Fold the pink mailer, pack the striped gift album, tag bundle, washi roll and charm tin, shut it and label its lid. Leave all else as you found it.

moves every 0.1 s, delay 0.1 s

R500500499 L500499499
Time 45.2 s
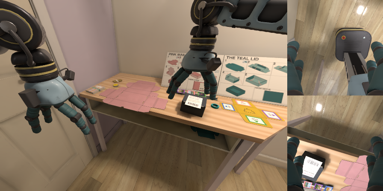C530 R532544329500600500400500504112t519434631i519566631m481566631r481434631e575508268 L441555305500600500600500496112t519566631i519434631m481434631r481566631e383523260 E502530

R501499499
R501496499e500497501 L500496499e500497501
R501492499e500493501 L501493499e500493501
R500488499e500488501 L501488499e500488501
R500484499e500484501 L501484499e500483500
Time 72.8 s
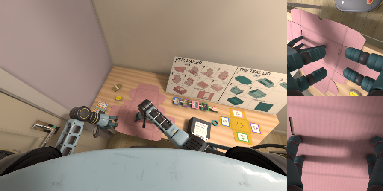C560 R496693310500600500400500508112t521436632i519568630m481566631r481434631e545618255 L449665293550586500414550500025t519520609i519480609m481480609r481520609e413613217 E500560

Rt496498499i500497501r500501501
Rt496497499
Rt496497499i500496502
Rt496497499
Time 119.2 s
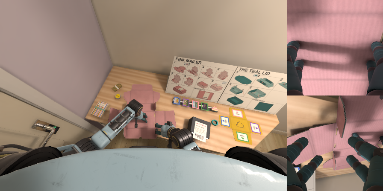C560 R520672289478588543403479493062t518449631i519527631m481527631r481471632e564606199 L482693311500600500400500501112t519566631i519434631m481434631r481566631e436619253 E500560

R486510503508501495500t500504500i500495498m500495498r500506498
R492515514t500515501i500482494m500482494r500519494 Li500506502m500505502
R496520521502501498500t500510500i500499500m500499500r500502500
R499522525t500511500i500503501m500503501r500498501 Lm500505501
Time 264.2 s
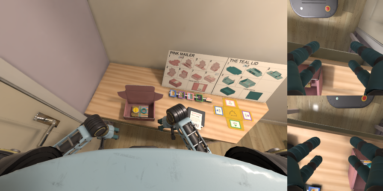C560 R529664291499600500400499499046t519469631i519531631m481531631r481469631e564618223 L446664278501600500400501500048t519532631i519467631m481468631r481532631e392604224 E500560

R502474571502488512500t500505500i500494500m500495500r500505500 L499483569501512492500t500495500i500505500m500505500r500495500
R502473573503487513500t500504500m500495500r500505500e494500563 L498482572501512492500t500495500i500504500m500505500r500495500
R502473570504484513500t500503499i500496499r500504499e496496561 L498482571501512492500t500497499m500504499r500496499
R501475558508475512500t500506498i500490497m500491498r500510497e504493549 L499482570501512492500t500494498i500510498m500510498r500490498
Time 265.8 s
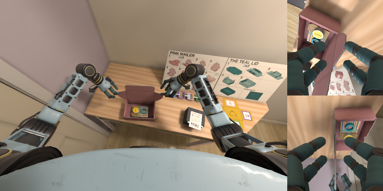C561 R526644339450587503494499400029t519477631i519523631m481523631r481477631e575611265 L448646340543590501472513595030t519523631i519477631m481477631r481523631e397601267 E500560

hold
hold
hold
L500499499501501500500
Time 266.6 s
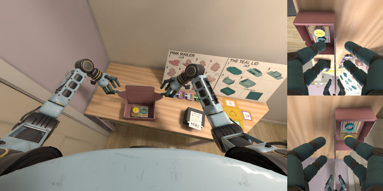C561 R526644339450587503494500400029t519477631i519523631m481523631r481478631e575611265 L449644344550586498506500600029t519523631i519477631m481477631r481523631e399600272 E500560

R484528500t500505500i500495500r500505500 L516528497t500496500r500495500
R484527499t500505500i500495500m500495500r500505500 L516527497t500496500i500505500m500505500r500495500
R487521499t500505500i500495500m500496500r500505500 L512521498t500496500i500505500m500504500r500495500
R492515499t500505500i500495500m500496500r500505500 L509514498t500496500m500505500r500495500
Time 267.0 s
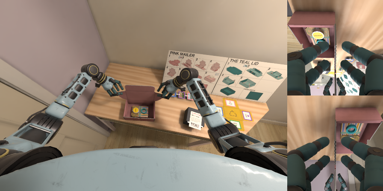C561 R522652339450587503494500400016t519484631i519517631m481517631r481484631e572612265 L454652343550586497506500600018t519517631i519483631m481483631r481517631e402602272 E500560

R495508499t500505500i500495500m500495500r500505500 L505508499t500496500i500505500m500505500r500495500
Rt500505500i500495500r500505500 Lt500496500i500505500m500504500r500495500
Rt500505500i500495500m500496500r500505500 L501501499t500496500m500505500r500495500
Rt500505500i500495500m500495500r500505500 Lt500496500i500505500m500505500r500495500
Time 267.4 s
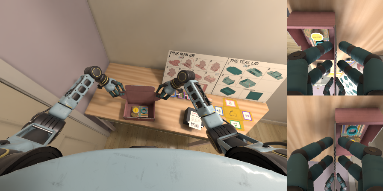C561 R520655340450587503494500400005t519490631i519511631m481512631r481489631e571613265 L455655343550586497506500600008t519513631i519489631m481488631r481511631e403603272 E500560

Rt500505500i500495500r500505500 Lt500496500i500505500r500495500
Rt500499500i500499500m500495500r500505500 Lt500496500i500505500m500505500r500495500
Rt500499499m500498500r500500499 Lt500495500i500499500m500500501r500500499
Rt500507497i500490495m500492496r500509496 Lt500498499i500504498m500504498r500495498
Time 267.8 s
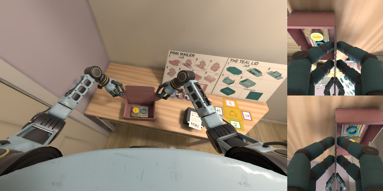C561 R520655340450587503494500400001t519492632i519509632m481509631r481492632e571613265 L455655343550587498506500600000t519509631i519492632m481492632r481508632e403603272 E500560

Rt500513495i500482491m500484492r500517491 Lt500493496i500513493m500513493r500486493
Rt500516492i500476487m500478488r500523487 Lt500489493i500522488m500521488r500479489
Rm500479488 Lt500487493i500523487m500522487r500478487
Li500522488m500521488
Rt500514493 L500498499
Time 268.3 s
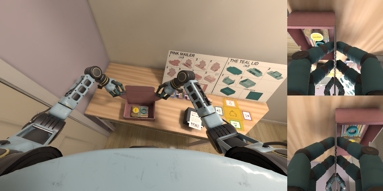C561 R520655339450587503494500400000t519495630i519508631m481507631r481494631e571613265 L456655343550586497506500600000t519507630i519493630m481493630r481506631e403603272 E500560

R501498498 Lr500479488
L501498499
hold
hold
L500499498
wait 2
R500499496500511500500 L500499495500488500500e498507489
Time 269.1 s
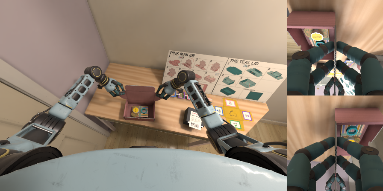C561 R520655339450587503494500400000t519495630i519508631m481507631r481494631e571613265 L456655343550586498506500600000t519507630i519493630m481493630r481506631e403603272 E500560

R499499492500524500500 L501499491500476500500
R497499487500539500500e492516459 L502499486500461500500
R495499483500549501500e484518450 L504499483500452500500
R492499483500555501500e474517447 L506499482500445500500
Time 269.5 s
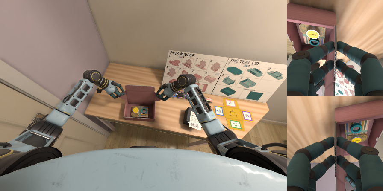C561 R520655337453587515469500405000t519494631i519507631m481508631r481494631e571615258 L456655341549587510480500598000t519507630i519494630m481493630r481506631e401605265 E500560

R490499484500558501500e465515449 L509499483500443500500e509520454
R488499487501559500500e455511454 L512499485500441499500e522523458
R486499489501559500500e446507460 L515499487501441499500e535525463
R484499491501559500500e438502468 L516499489501441499500e547525470
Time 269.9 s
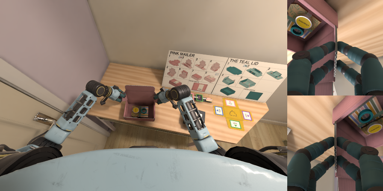C560 R517655334470587539421500439000t519494631i519507631m481508631r481494631e562620243 L458655337534587535428500570000t519507630i519494630m481493630r481506631e402611252 E500560

R483498493501559501500e437497477 L517499491501441500500e557523477
R483498494502554501500e450495489 L517499493501446500500e559519483
R485499495504546501500e467495497 L516500494503453499500i500520489
R489501492509532500500t500515492r500520488e487498492 L512502491508468499500
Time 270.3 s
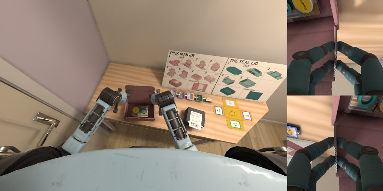C560 R513655332498587550400500495000t519494631i519507631m481508631r481495631e544620235 L462655335508587549401500517000t519508630i519494630m481493631r481506630e417618244 E500560

R492504488514518500500 L508505487514482499500
R495507482519508500500 L504507482519492499500
R496509479523502500500 L502509478523498498500
R498512476526499499500 L500513476526501499500
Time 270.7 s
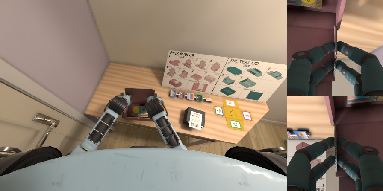C561 R511656329510579561401499517000t519494631i519507631m481508631r481495631e542619230 L464656332498579562400501495000t519507630i519494630m481493630r481506631e424620236 E500560

R499515476528497498500 L499515476528503499500
R501517477528495497500 L497517477528505500500
R502517479526493496500 L496518479526507501500
R501513484519493497500 L497514484519507501500
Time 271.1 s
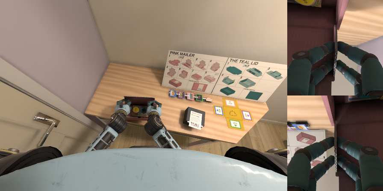C560 R511660323510558581401497514000t519494631i519507631m481508631r481495631e550618220 L463660326500558582400503497000t519507630i519494630m481492631r481506630e420617222 E500560

hold
hold
hold
hold
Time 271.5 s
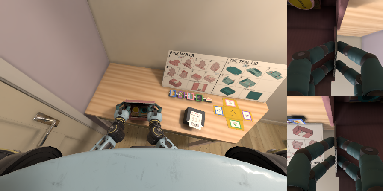C560 R511662320506547588400498508000t519494631i519507631m481508631r481495631e555617216 L463662323504547588400502503000t519507630i519494630m481492631r481506630e419614215 E500560

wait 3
R500500500
Lm500522487r500480489
hold
Rr500519489
hold
hold
R501500500501496497500t500508496i500488495m500489495r500510495 L499500500500504503500
R502501501503493495500t500501500i500501500m500501500r500501500 L498500500500507505500
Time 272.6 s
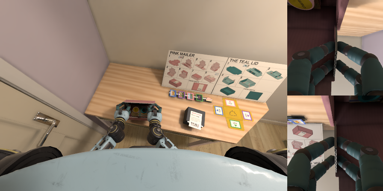C560 R511663320506547588400498508000t519494631i519507631m481508631r481495631e555617216 L463662323504547588400502503000t519507630i519494630m481493630r481506631e419614214 E500560

R502503501507493495500t500498500i500502500m500502500r500498500 L498500500500507505500
R502506502511495496500t500496500i500504500m500504500r500496500
R501511503518498498500t500493500i500506500m500506500r500493500
R502516505524499499500t500492500m500504500r500493499
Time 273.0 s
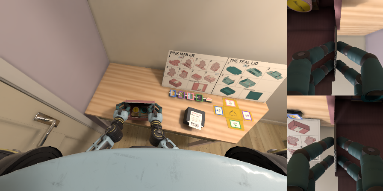C560 R511663321503540591400503502003t519491631i519510631m481511631r481491631e558617217 L462663323507547588400498509000t519507630i519494630m481493630r481506631e416614216 E500560

R501519506528499500500i500503500r500495500
R500518506529498500500t500498500r500498500
R500512504523498500500
hold
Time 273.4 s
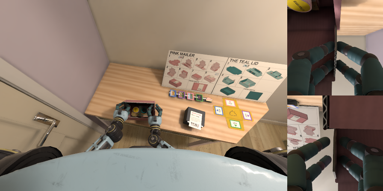C560 R512669323503513599400503503014t519485631i519514631m481514631r481485631e559619226 L462662323507547588401497510000t519507630i519494630m481493630r481506631e415614216 E500560

hold
hold
hold
hold
hold
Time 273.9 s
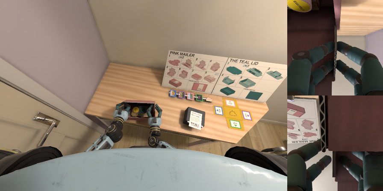C560 R511669323502505600400503502013t519485631i519514631m481514631r481485631e558620231 L462662323507547588401497510000t519507630i519494630m481493630r481506631e415614216 E500560

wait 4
R501502500503500500500t500504500i500494500m500495500r500505500
R501503501505499500500
R500503501505499500500t500505500i500494500r500505500
Rt500505500i500494500m500495500r500505500
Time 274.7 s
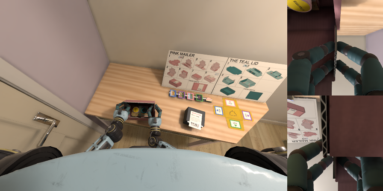C560 R512670324502502600400503502005t519488631i519510631m481511631r481489631e558620232 L462662323507547588401497510000t519507630i519494630m481493630r481506631e415614216 E500560

R500501500t500505500i500495500m500495500r500505500
Rt500501500m500495500r500505500
Rt500505498i500491496m500493497r500508496
Rt500515492i500476486m500479487r500523487
Rt500523486i500465474m500467476r500534475
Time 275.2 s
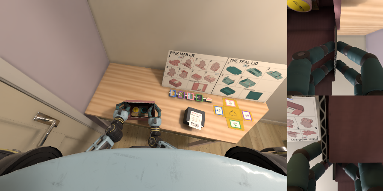C560 R512670324501500600400503501000t519491631i519507632m481508632r481492632e557620234 L462662323507547588401497510000t519507630i519494630m481493630r481506631e415614216 E500560

Rt500525484i500463471m500465473r500536472
Ri500464471
hold
Lt500491496i500515492m500517491r500484491
L500500500t500497499i500505498m500506498r500494498
L500501501t500501500i500499500m500499500r500501500
Lt500503500i500497500m500497500r500503500
L500500500t500505500i500495500m500495500r500505500
Lt500518500i500481499m500482499r500520499
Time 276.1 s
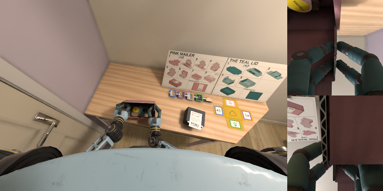C560 R512670324501500600400503501000t519493630i519505631m481506630r481493631e557620234 L462663323507547588401497510001t519509630i519492631m481491631r481508631e415614216 E500560

L500498497t500529501i500470500m500471500r500530500
L500496493t500536500i500463500m500464500r500537499
L500493488t500527500i500470500m500471500r500529500
L503484481498498499500
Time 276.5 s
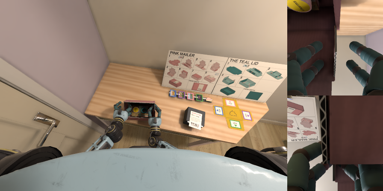C560 R512670324501500600400503501000t519493630i519505631m481506630r481493631e557620234 L462662323507547588401497510054t519537632i519467631m481466631r481534632e415614215 E500560

L506475475494496499500
L511468472492499503500
L516465472490503509500i500499500
L522463474489510516500
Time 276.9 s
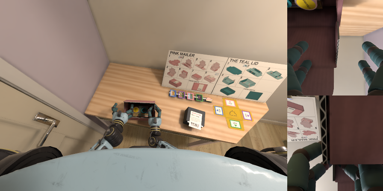C560 R512670324501500600400503501000t519493630i519505631m481506630r481493631e557620234 L463656316505551586400498507087t519552631i519448631m481449631r481551631e414611211 E500560

Rt500523486 L526461477488515522500
L532459482487522528500
L536458488487527533500
L541459497486533536500
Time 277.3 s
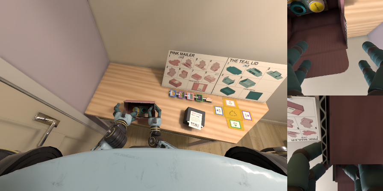C560 R512670324501500600400503501000t519493630i519505631m481506630r481493631e557620234 L470645309504562578404480521088t519552631i519448631m481449631r481552631e414612212 E500560

L544462506486537538500
L545468515486541538500
L545473522488543537500
L543479528489542534500
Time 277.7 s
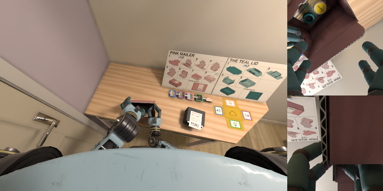C560 R512670324501500600400503501000t518493630i519505631m481506630r481493631e557620234 L483633309503574567432453556088t519552631i519448631m481448631r481552631e424619229 E500560

L541483531490540530500
L536487532491537526500
L531491532491533521500e530486553
L521494531492523514500
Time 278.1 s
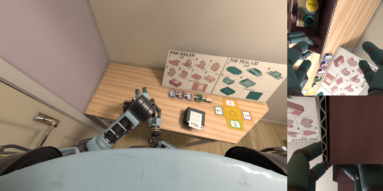C560 R511670324501500600400503501000t518493630i519505631m481506630r481493631e557620233 L495628318503582556481445581088t519552631i519448631m481448631r481552631e437619252 E500560

L512496528493513507500
L505498520
hold
hold
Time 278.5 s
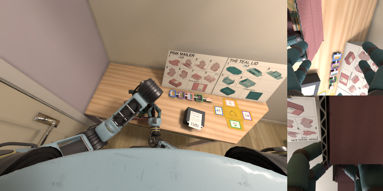C560 R511670324501500600400503501000t518493630i519505631m481506630r481493631e557620233 L501627327503587549505451587088t519552631i519448631m481448631r481552631e443616263 E500560

L500499501500500500500
hold
hold
Lt500491500r500495500
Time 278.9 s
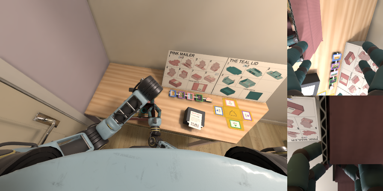C560 R511670324501500600400503501000t518493630i519505631m481506630r481493631e557620233 L501627328503587548505452587088t519552631i519448631m481448631r481552631e444615264 E500560

Lt500484501r500491501
Lt500484500r500491501
Lt500486500r500491501
Lt500487499r500491500
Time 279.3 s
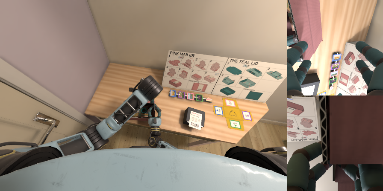C560 R511670324501500600400503501000t518493630i519505631m481506630r481493631e557620233 L501627328503587548505452587074t519538632i519448631m481448631r481545632e444615264 E500560

Lt500489500r500491500
Lt500490500r500491500
Lr500491499
Lr500491499
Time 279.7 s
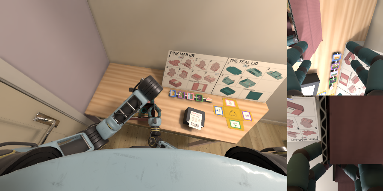C560 R511670324501500600400503501000t518493630i519505631m481506630r481493631e557620233 L501627328503587548505452587060t519524631i519448631m481448631r481535632e444615264 E500560

Lr500491499
Lr500493499
Lr500493500
hold
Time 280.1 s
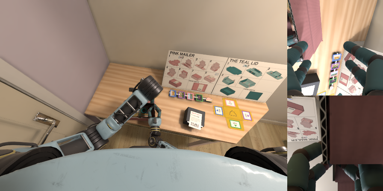C560 R511670324501500600400503501000t518493630i519505631m481506630r481493631e557620233 L501627328503587548505452587057t519521631i519448631m481448631r481526631e444615264 E500560

Lr500497500
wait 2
L499500499
L499501499
hold
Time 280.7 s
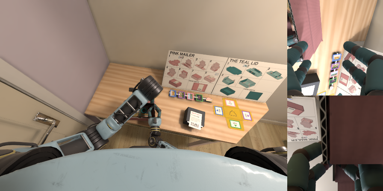C560 R511670324501500600400503501000t518493630i519505631m481506630r481493631e557620233 L501627328503587548505452587057t519521631i519448631m481448631r481521631e444615264 E500560

hold
hold
hold
L500505506
L500509512
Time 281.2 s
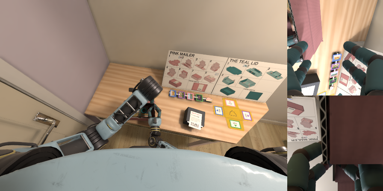C560 R511670324501500600400503501000t518493630i519505631m481506630r481493631e557620233 L501627328503587548505452587057t519521631i519448631m481448631r481521631e444615263 E500560

L500513510499499500500
L500514503498499500500
L499515493496500500500
L499518487493500500500
